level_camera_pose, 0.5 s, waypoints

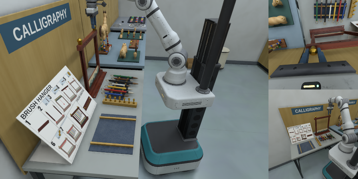R -280 302 1241, 0 100 0, -11 0 -99, 29. Base. Camera 687, 1 56 83, 100 -2 0
R430575560500600500489500401029 B500500500

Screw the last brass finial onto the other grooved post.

R430576560500600500489500401044 B499500500
